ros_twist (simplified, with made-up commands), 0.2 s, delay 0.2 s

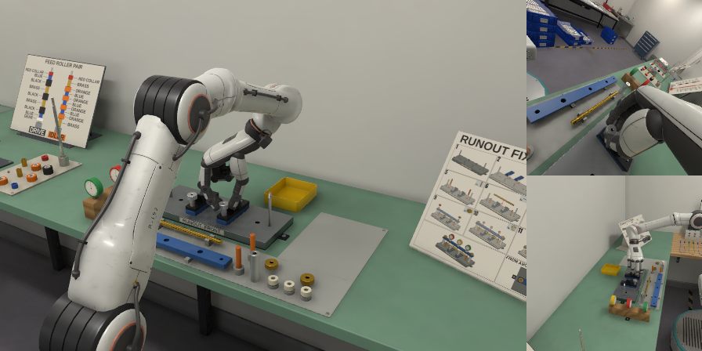R 621 148 59, -1 -1 -100, -34 94 0, 16, tips 21 49 176, 34 87 178, 9 86 177, -14 57 91, -30 56 82. Base. Camera -307 -487 651, 79 45 -42, 49 -87 0

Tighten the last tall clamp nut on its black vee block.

twist: {linear: {x: 0.000, y: 0.000, z: 0.000}, angular: {x: 0.00, y: -0.03, z: -0.50}}
gripper: {position: 0.001}
thumb: {thumb_x: 0.003, thumb_y: 0.014, thumb_z: -0.011}
index: {index_x: -0.002, index_y: -0.009, index_z: -0.004}
middle: {middle_x: 0.000, middle_y: 0.000, middle_z: 0.000}
ring: {ring_x: 0.000, ring_y: 0.000, ring_z: -0.012}
little: {little_x: 0.001, little_y: 0.004, little_z: -0.006}
cmd_vel: {linear: {x: 0.000, y: 0.000}, angular: {z: 0.00}}
